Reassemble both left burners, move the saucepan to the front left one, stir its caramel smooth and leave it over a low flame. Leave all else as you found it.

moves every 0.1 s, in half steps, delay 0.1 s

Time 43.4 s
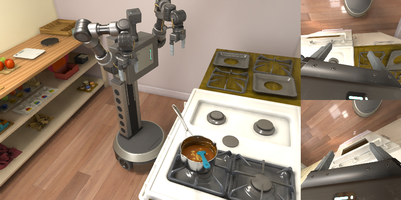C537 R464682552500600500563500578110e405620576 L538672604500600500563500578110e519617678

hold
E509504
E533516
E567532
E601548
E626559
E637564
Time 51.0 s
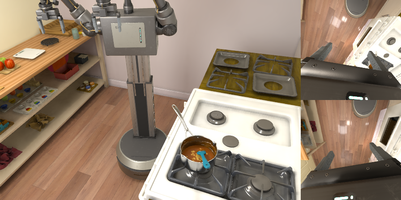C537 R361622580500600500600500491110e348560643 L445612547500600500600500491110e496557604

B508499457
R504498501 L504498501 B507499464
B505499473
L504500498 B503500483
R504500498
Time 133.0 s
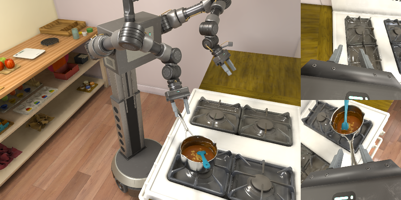C537 R534694473521577440406500467050e479599495 L613685553556571457439500421050e603601624

R501512495500500500488
R504526491
R506546483e504550475
R509556476e505566469
R509556472
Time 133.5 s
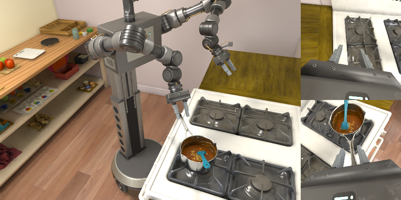C537 R534697472521577440406500467038e480604493 L614685553556571457439500421050e603600624

R510544473
R507532477
R507524484e496530486
R502514492
R500506496
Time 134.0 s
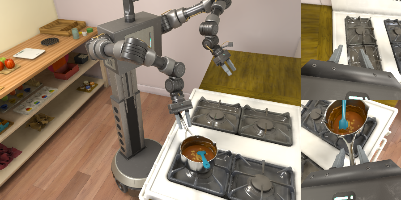C537 R537709466521578440406500467038e481615488 L614685553556571457439500421050e603600624

hold
R499502498500500500462
hold
hold
hold
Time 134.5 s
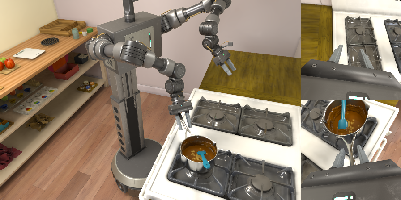C537 R537709465521578441406500467032e480616488 L614685553556571457439500421050e603601624

R500500500
hold
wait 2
R500494500
R500488500
R500478500
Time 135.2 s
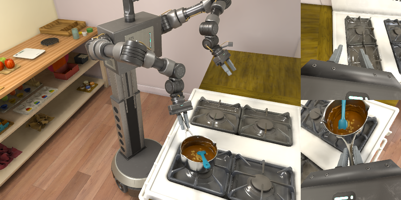C537 R537709465521578441406500467017e480616487 L614685553556571457439500421050e603601624

R500470500
R500466500
R500466500
R499472503491500496500
hold
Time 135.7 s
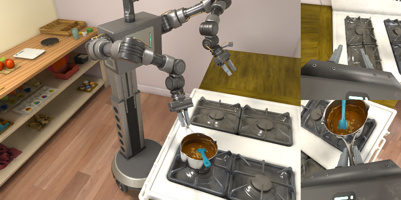C537 R537704465520579443406500467017e478612487 L614685553556571457439500421050e603600624

hold
hold
R499494498492500498500
R499494498491500496500
R501490506491496496500
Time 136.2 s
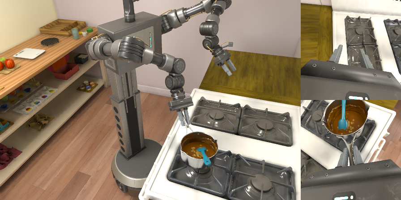C537 R537703465520579442406500467017e478611488 L614685553556571457439500421050e603600624

R507482519492490498500
R513476534492482498500
R518474550492472498500
R521478559494466497500
R523484563495466499500
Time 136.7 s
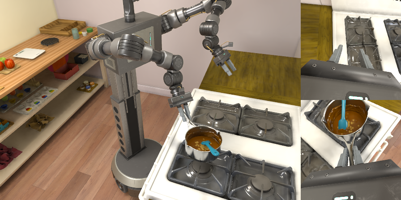C537 R539700472529577444412500453017e478609488 L614685553556571457439500421050e603601624

R523490563495466499500e500488504
R524496565495466499500e504490507
R524496565496466498500e499492503
R523496563494466497500e502496503
R523494566494466497500e501496502
